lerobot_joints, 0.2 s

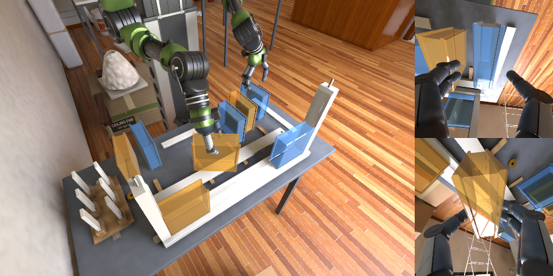R joints -9 -8 102 -17 -58 -125, 487 -147 226, 11 27 -96, -83 56 6, 44, tips 0 -30 145, 12 31 147, -12 31 147. L joints -23 -33 111 -37 -91 -57, 252 226 173, 14 -2 -99, -6 100 -3, 82, tips 0 50 145, 12 -49 146, -12 -49 147. Torso joints 835. Base. Camera 834 -374 706, -58 34 -74, 53 85 -3
{"right_j1.pos": -9.5, "right_j2.pos": -8.3, "right_j3.pos": 102.0, "right_j4.pos": -17.3, "right_j5.pos": -58.1, "right_j6.pos": -125.4, "right_grip.pos": 35, "right_thumb_x.pos": 0.0, "right_thumb_y.pos": -30.4, "right_thumb_z.pos": 144.7, "right_index_x.pos": 11.5, "right_index_y.pos": 30.8, "right_index_z.pos": 146.6, "right_middle_x.pos": -11.5, "right_middle_y.pos": 30.9, "right_middle_z.pos": 146.6, "left_j1.pos": -23.0, "left_j2.pos": -33.0, "left_j3.pos": 111.4, "left_j4.pos": -37.2, "left_j5.pos": -91.0, "left_j6.pos": -57.0, "left_grip.pos": 65, "left_thumb_x.pos": 0.0, "left_thumb_y.pos": 50.1, "left_thumb_z.pos": 145.1, "left_index_x.pos": 11.5, "left_index_y.pos": -48.9, "left_index_z.pos": 146.5, "left_middle_x.pos": -11.5, "left_middle_y.pos": -48.8, "left_middle_z.pos": 146.6, "t1.pos": 835.1, "forward.pos": 0.0, "left.pos": 0.0, "turn_left.pos": 0.0}

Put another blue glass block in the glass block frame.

{"right_j1.pos": -11.5, "right_j2.pos": -3.1, "right_j3.pos": 93.7, "right_j4.pos": -9.3, "right_j5.pos": -51.0, "right_j6.pos": -136.5, "right_grip.pos": 23, "right_thumb_x.pos": 0.0, "right_thumb_y.pos": -8.9, "right_thumb_z.pos": 138.4, "right_index_x.pos": 11.5, "right_index_y.pos": 13.8, "right_index_z.pos": 141.7, "right_middle_x.pos": -11.5, "right_middle_y.pos": 12.3, "right_middle_z.pos": 141.6, "left_j1.pos": -23.0, "left_j2.pos": -33.0, "left_j3.pos": 111.4, "left_j4.pos": -37.2, "left_j5.pos": -90.9, "left_j6.pos": -56.9, "left_grip.pos": 65, "left_thumb_x.pos": 0.0, "left_thumb_y.pos": 50.2, "left_thumb_z.pos": 144.8, "left_index_x.pos": 11.5, "left_index_y.pos": -48.9, "left_index_z.pos": 146.4, "left_middle_x.pos": -11.5, "left_middle_y.pos": -48.6, "left_middle_z.pos": 146.4, "t1.pos": 835.5, "forward.pos": 0.0, "left.pos": 0.0, "turn_left.pos": 0.0}
